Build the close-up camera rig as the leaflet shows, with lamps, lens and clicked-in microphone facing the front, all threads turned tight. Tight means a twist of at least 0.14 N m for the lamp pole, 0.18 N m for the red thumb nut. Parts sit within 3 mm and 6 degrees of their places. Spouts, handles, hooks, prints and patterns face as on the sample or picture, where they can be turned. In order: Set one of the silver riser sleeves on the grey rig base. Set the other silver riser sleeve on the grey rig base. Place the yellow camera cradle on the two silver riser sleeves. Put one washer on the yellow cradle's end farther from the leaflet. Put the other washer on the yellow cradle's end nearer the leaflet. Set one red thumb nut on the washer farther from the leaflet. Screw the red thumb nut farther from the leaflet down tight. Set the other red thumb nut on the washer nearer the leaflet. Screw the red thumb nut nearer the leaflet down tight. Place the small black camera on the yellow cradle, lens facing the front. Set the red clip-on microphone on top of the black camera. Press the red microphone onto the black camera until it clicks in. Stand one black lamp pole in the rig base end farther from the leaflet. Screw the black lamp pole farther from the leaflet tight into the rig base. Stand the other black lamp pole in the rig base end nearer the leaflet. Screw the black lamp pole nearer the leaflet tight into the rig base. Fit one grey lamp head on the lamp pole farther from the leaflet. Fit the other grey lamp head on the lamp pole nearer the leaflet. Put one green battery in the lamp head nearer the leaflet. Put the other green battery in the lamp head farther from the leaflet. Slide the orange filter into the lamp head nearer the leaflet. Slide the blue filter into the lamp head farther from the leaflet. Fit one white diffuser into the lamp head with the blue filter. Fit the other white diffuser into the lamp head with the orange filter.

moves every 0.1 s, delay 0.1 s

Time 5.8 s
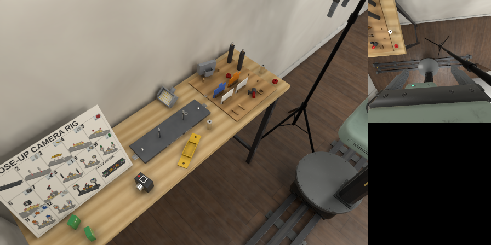C555 R671684530500600500574500568110e718619453

hold
B500502500
B500508500
B500516500
B500525500
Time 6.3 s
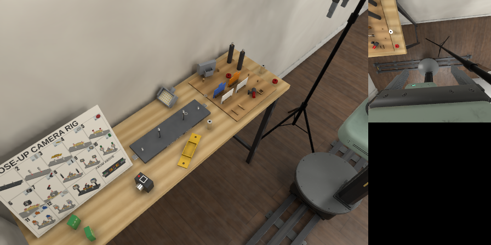C555 R668684528500600500574500568110e716619451

B500533500
B500539500
B500545500
B500551499
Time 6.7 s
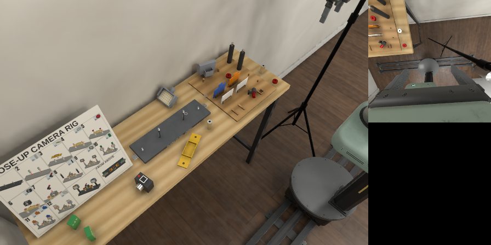C555 R656684517500600500574500568110e703619439

B500557499
B500561500
B499564500
B499567500
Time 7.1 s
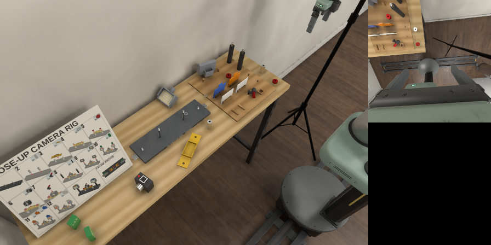C555 R636684498500600500574500568110e684619421

B500568500
B500569500
B500569499
B500567499
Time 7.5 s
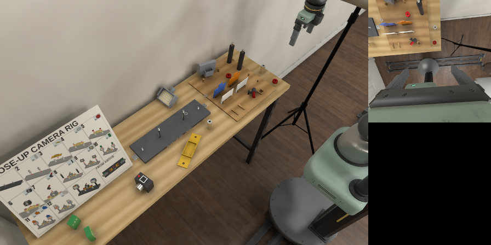C555 R614684477500600500574500568110e661619400

B500565500
B499562500
B499558500
B500554500
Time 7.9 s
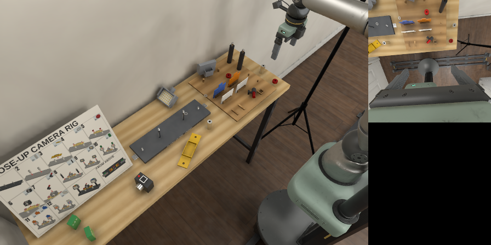C555 R593684458500600500574500568110e640619381

B500548500
B500542500
B500534499
B500527499
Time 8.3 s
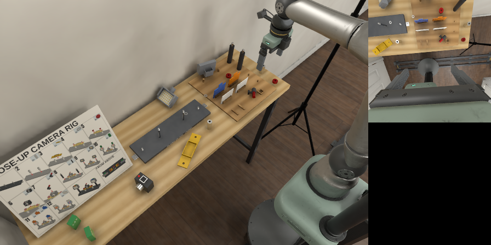C555 R579684446500600500574500567110e626619368

B500520500
B500512500
hold
hold
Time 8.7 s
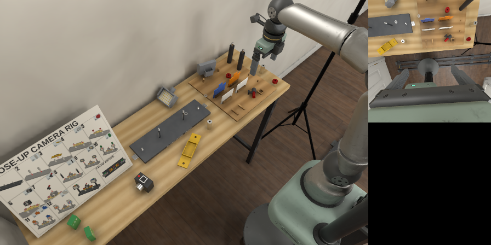C555 R575684442500600500574500567110e622619364

hold
hold
hold
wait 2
R500501500e500495500
